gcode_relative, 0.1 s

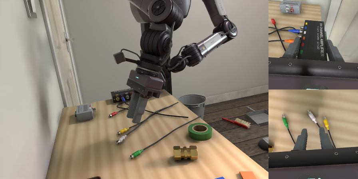R 637 -314 62, 8 -41 -91, -98 -20 1, 27. L 330 -241 36, 1 -93 -36, -100 0 -1, 60. Camera 1155 -406 317, -93 18 -32, 23 97 -11

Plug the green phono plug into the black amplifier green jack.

T1 G91 G1 X8.7 Y-1.6 Z-0.4 A0.2 B0.0 C4.0 S30.5
T2 G91 G1 X0.0 Y0.0 Z0.0 A0.0 B0.0 C0.0 S49.3
